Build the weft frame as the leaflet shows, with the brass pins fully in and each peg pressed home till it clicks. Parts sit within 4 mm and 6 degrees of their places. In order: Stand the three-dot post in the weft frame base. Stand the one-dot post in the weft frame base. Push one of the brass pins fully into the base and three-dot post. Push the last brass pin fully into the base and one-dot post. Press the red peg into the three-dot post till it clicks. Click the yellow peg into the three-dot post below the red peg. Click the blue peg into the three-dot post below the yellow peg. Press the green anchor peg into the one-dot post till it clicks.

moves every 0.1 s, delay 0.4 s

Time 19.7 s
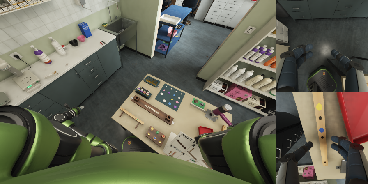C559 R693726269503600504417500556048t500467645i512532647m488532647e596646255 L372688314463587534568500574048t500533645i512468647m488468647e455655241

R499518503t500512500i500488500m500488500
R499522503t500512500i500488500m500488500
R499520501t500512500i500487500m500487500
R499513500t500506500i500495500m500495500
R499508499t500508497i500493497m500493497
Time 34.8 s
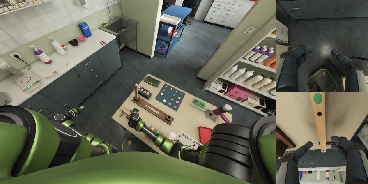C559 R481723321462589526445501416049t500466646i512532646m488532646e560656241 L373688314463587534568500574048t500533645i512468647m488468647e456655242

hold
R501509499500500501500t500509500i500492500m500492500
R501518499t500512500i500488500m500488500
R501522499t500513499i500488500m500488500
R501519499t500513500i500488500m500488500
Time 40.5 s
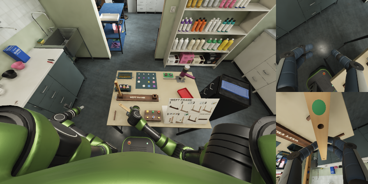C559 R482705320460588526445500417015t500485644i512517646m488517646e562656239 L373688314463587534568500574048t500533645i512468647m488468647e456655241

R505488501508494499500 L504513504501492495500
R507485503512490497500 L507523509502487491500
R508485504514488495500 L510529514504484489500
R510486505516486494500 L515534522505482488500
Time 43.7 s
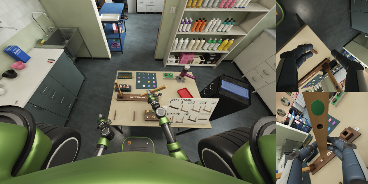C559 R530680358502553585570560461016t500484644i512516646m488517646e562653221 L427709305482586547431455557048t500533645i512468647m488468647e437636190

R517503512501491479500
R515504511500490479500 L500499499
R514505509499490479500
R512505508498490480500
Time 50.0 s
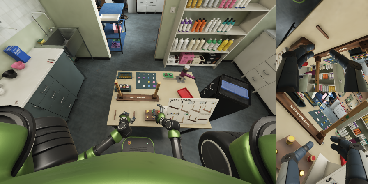C559 R542695324491542590556428540045t500468646i512530646m488530646e555644198 L486702309533585540427496569041t500529645i512471647m488471647e412646220

R507499471499487481500 L552523506497506483500
R506499477499487482500 L537524504498505486500
R505500483499488483500 L523521503498503490500
R503500490500490486500 L511515501499502494500
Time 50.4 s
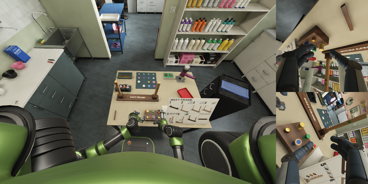C559 R544695311487546588532418547045t500468646i512530646m488530646e554637187 L509707312550579536432510573041t500529645i512471647m488471647e421651231

R502500495500492490500
R501500498500495494500 L501503500
hold
L500501500
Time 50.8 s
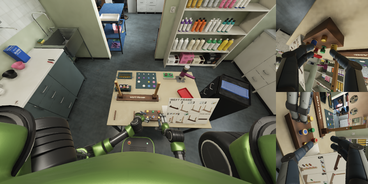C559 R546695303484549585506414551045t500468646i512530646m488530646e555632181 L522714313563571531438521576041t500529645i512471647m488471647e427654235

hold
L500500500
hold
hold
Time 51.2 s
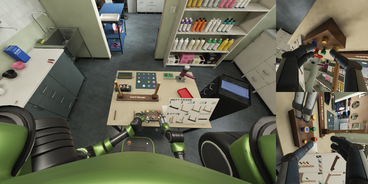C559 R546695302483551585497414551045t500468646i512530646m488530646e557631181 L523716313564570531439523576041t500529645i512471647m488471647e428654235

hold
R500500500
L499500500
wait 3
L500508500t500496500i500505500m500505500
L501515500t500488500i500512500m500512500
L501518500i500512500m500512500
L501516500t500488500i500513500m500513500
L499511500t500498499i500503499m500503499
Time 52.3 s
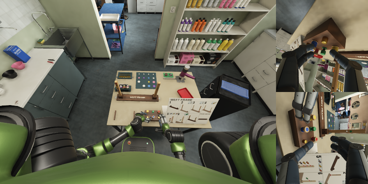C559 R546695302483551585497414551045t500468646i512530646m488530646e557632181 L523716313564570531439522576041t500529645i512471647m488471647e428654235

L499507500t500494498i500505498m500505498
Lt500499500i500502500m500502500
Lt500495499i500505499m500504499
Lt500493498i500508498m500506499
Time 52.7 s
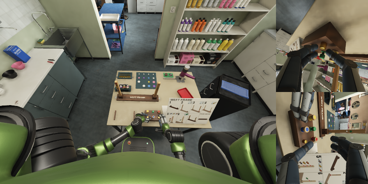C559 R546695302483551585497414551045t500468646i512530646m488530646e557632181 L523721314564570531439522576017t500517645i512483647m488483647e429654236

Lt500491496i500510496m500507497
L500501500t500495498i500508497m500503499
L500500500t500497499i500507498
L500496500t500496499i500508497
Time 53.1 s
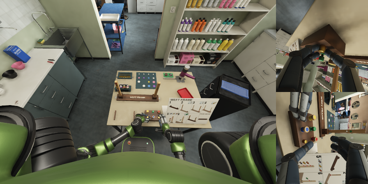C559 R546695302483551585497414551045t500468646i512530646m488530646e557632181 L523722314564570531439522576011t500515645i512485647m488488646e430654237

L500490500t500495498i500509497m500501500
L500480500t500496499i500508498m500499501
L500472500
L499471500i500508497m500499500
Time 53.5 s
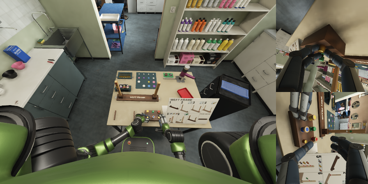C559 R546695302483551585497414551045t500468646i512530646m488530646e557632181 L523722314564570531439523576007t500513644i512485647m488493644e430654237

L500473500t500494498i500509497m500501499
L500481500
L500489500
Lm500501500
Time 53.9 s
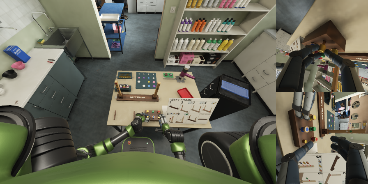C559 R546695302483551585497414551045t500468646i512530646m488530646e557632181 L523717313564570531439522576008t500513645i512486647m488492645e428654236

Lt500494498i500510497
Lm500501500
Li500510496m500501500
Lt500493498i500511496m500501500
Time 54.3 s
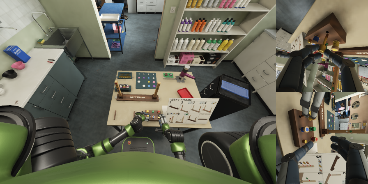C559 R546695302483551585497414551045t500468646i512530646m488530646e557632181 L523710314564570531439522576007t500513645i512486647m488493644e427654235

Lm500501500
L495496501500499499500m500501500
L486489504501496498500t500493497i500512496
L474487508503496499500
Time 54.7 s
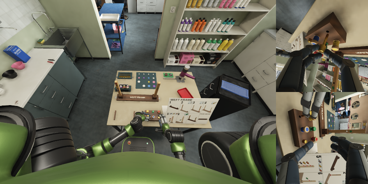C559 R546695302483551585497414551045t500468646i512530646m488530646e557632181 L523710313564570531439522576006t500513645i512486647m488494644e427654235

L463492512506499502500t500492497i500512495m500501499
L460498514510504506500i500513495
L464502513512509508500
L469505511514512510500
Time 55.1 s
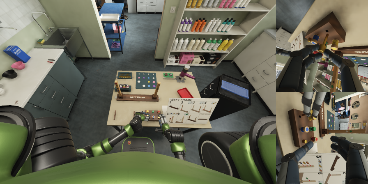C559 R546695302483551584497414551045t500468646i512530646m488530646e557632181 L521708314564570532438523575006t500512645i512486647m488495644e426653234

L473506510515514511500
L473507510515514513500
L473508510515514514500
L472508511514513514500
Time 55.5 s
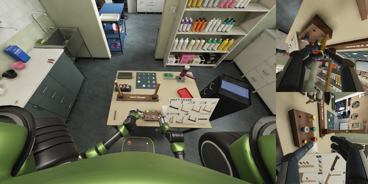C559 R546695302483551585497414551045t500468646i512530646m488530646e557632181 L509707318562569536440513579005t500512645i512485647m488496643e423651226

L471509512514513514500
L470509512514512515500
L470510512514512516500
L470510513514511516500
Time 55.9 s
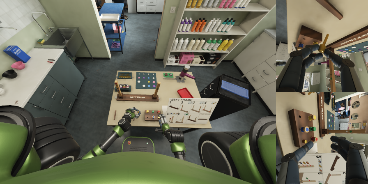C559 R546695302483551585497414551045t500468646i512530646m488530646e557632181 L499709322558572538453491588005t500512645i512485647m488496643e423649219

L470511513513511517500
L470511514513511517500
L470511514513511517500
L470511514513511517500
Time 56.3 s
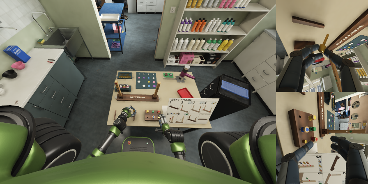C559 R546695302483551585497414551045t500468646i512530646m488530646e557632181 L489712326551575542470470591005t500512645i512485647m488496643e428648214

L471511514512510517500
L471511515512511517500
L472511515512511517500
L473511515512512517500
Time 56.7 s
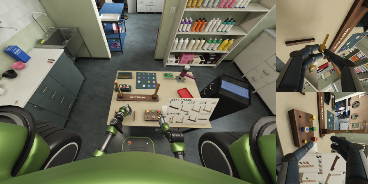C559 R546695302483551585497414551045t500468646i512530646m488530646e557632181 L479716330542577548490452587005t500512645i512485647m488496643e435649212

L475511514512512517500
L477510515512513517500t500493497i500514494
L478510514511513516500
L480509514511514515500
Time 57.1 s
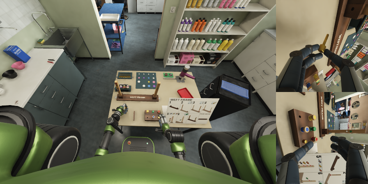C559 R546695302483551585497414551045t500468646i512530646m488530646e557632181 L469720335533578554512440579005t500512645i512485647m488496643e443650214

L481509514511515515500
L483507514512515514500
L485507514512516513500
L487506513511516512500
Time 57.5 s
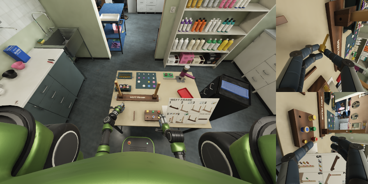C559 R546695302483551585497414551045t500468646i512530646m488530646e557632181 L461724340526575560536434567005t500512645i512486647m488496643e449652220

L489505513511516511500
L492503512509514509500
R500500500 L494502512507511506500
L497501510504508504500
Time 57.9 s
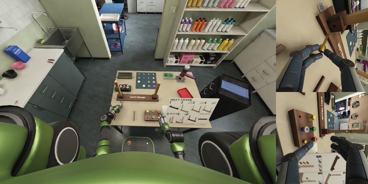C559 R546695302483551585497414551045t500468646i512530646m488530646e557632181 L455726345525571566557434549005t500512645i512486647m488496643e451654228

L498501507
L499500504501502501500
L500500501
hold
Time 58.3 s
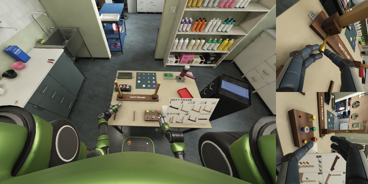C559 R546695302483551584497414551045t500468646i512530646m488530646e557632180 L452728349528566569571437531005t500512645i512486647m488496643e449656237

hold
hold
hold
L500499502500499500500
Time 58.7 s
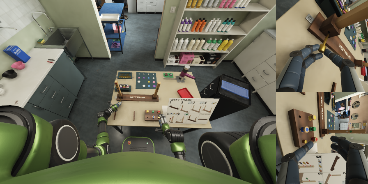C559 R546695302483551584497414551045t500468646i512530646m488530646e557632181 L451728351530565570574438527005t500512645i512486647m488496643e448656240

L501498504499497500500
L501498507
L501499510
L500499513t500494498i500514494
L500500516
L500500518
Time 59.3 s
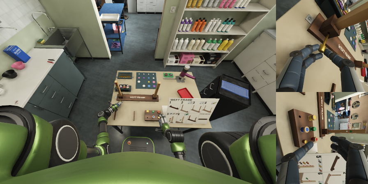C559 R546695302483551584497414551045t500468646i512530646m488530646e557632181 L451728352529566570573438528005t500512645i512486647m488496643e448656240

L501500518
L501499517
L501500514
L500499511
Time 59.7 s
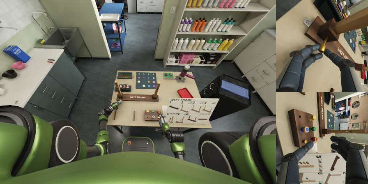C559 R546695302483551584497414551045t500468646i512530646m488530646e557632181 L451728357528566570573438529005t500513645i512486647m488496643e447656243

L500500508
hold
hold
L500499501
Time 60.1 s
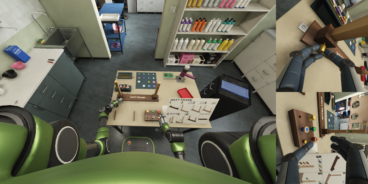C559 R546695302483551584497414551045t500468646i512530646m488530646e557632180 L452728362528566570573438529005t500513645i512486647m488496643e445656248

hold
hold
R500497501500498497500t500502499i500499500m500499500 Lt500497499i500507497
R501495501500495493500t500508498i500495499m500495499 Lt500501500i500501500
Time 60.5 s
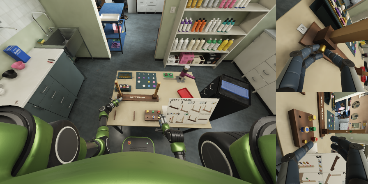C559 R546695303483551585497414551045t500468646i512530646m488530646e557632181 L452728364528566570573438529005t500513645i512486647m488496643e445656250

R502495503500491488500t500502499i500499500m500499500 Lt500502500i500499500m500498500
R502497504500488484500t500507498i500494499m500494499 Lt500503500i500498500m500497500
R502501505500487482500t500497501i500501501m500501501 Lt500504500i500497499m500495500
R503504505500486481500m500501501 Lt500509500i500493499m500489501
R504507506500486481500 Lt500521501i500485500m500479503
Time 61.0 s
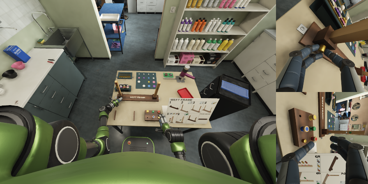C559 R547694303482551584492414551039t500473644i512528646m488528646e558632181 L452728364528566570573438529006t500513645i512485647m488496643e445656250

R504509507500486481500 L500499499t500524501i500488500m500481503
R504511508500486482500 L500499495t500524501m500486502
R504513508500486482500 L500498489t500520501
R504515508500487481500 L501495474500503503500t500501501
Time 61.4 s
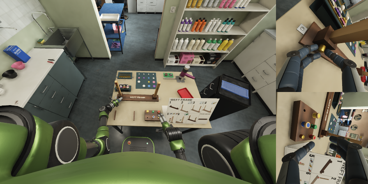C559 R547695304480555581466419547040t500471645i512528647m488528647e565633183 L452728364528566570573438529016t500516644i512480647m488488644e445656250

R504515508500486481500 L502488462500506506500t500493501m500498500
R504516506500486481500 L505476460499511510500t500491501
R504516506500486482500 L508465465499514513500
R503517506500487481500 L511457472498516516500
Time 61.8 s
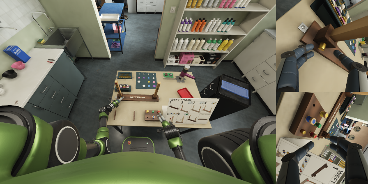C559 R549699307479559578442428539041t500470645i512528647m488528647e568636187 L452727361528566570573438529054t500541645i512470647m488471646e445656248

R503518507500487481500 L514453476498517517500
R503518507500486481500 L517453479498517517500
R503517506500486482500 L519454481498517517500
R502516505500487483500 L521459482498517517500
